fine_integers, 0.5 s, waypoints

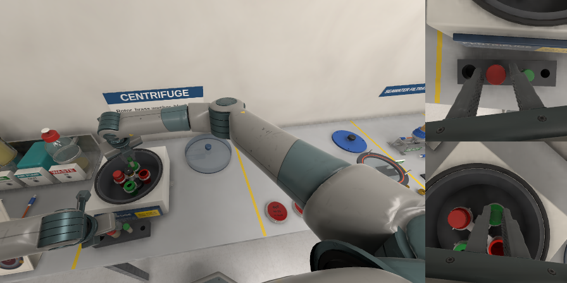R 675 172 162, 32 13 -94, 38 -93 0, 19. L 435 258 83, 30 1 -95, 5 -100 0, 45. Base. Head -18 46. Camera 133 -22 743, 66 -22 -72, -31 -95 0
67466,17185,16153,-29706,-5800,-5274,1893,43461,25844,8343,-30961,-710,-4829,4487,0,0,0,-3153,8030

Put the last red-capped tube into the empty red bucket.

67438,17142,13202,-29697,-5801,-5298,1113,43443,25891,8266,-30963,-715,-4825,2688,5,-3,0,-3150,8029
